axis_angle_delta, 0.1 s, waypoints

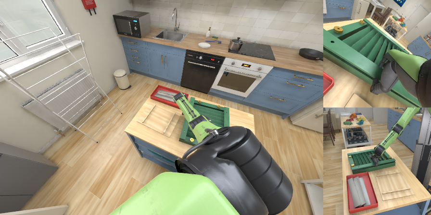R 391 -506 53, 3 2 -100, -82 -58 -3, 22, tips 17 21 106, 17 71 108, 6 46 63, -10 43 56. Base. Head -35 52. Camera 112 -44 802, 51 -35 -79, -57 -82 0

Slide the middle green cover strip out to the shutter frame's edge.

position: -0.2 -0.2 0.0; rotation: -0.84 0.54 0.07 0.3; gripper: 0.7; thumb: 0.0 0.4 -0.1; index: 0.1 -0.6 -0.2; middle: 0.0 -0.1 0.1; ring: 0.0 0.0 0.0
base: 0.0 0.0 0.1
head: 0.1 0.0
